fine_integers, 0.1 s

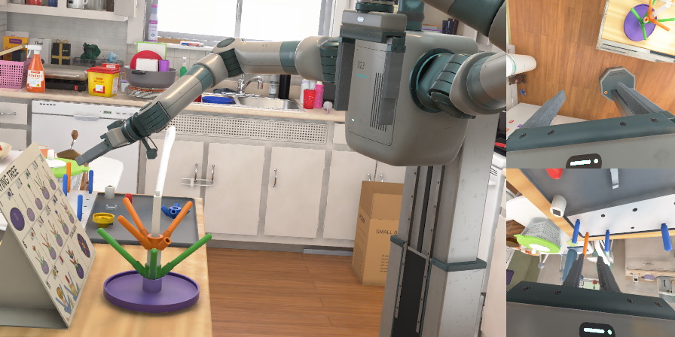R 625 -674 1018, 58 -57 -58, 71 71 1, 32. L 402 379 1343, 0 0 -100, 0 -100 0, 128. Camera 1136 1488 1519, -43 -88 -22, -90 42 9
62480,-67398,101806,8519,20535,-4314,3151,40225,37864,134347,-31407,-23,29,12800

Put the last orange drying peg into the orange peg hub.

63165,-70834,100162,8522,20513,-4348,3151,40237,37851,134356,-31409,-20,10,12800
